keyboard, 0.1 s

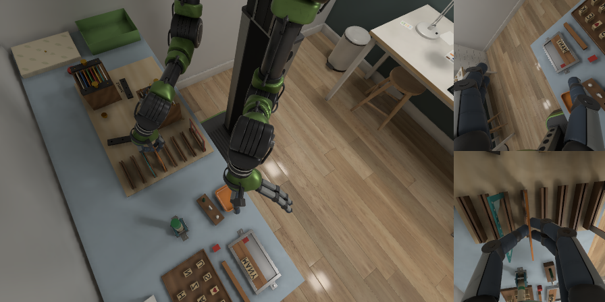R -206 804 367, 7 100 4, 84 -8 53, 0, tips 0 -8 145, 12 8 146, -12 8 146. L 148 598 111, 52 71 -46, -81 59 0, 126, tips 0 75 145, 12 -74 147, -12 -74 147. Base. Camera 917, 9 91 41, 100 -9 0

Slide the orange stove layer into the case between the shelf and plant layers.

R> r20 w1
